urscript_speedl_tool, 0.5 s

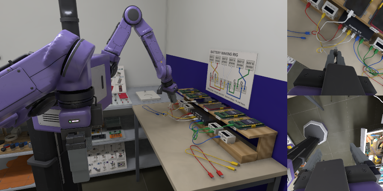R -128 241 333, 0 100 0, 21 0 -98, 94. L 182 375 1090, 34 90 26, 60 1 -80, 12. Base. Camera 556, 0 30 95, 100 1 0

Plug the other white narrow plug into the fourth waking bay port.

speedl(in_tool([0.000, 0.000, 0.000, 0.00, 0.00, 0.00]), a=5) # right
rq_move(0) # right
speedl(in_tool([0.124, 0.171, 0.073, -0.26, 0.03, 0.53]), a=5) # left
rq_move(255) # left
set_base([0.000, 0.000, 0.000])
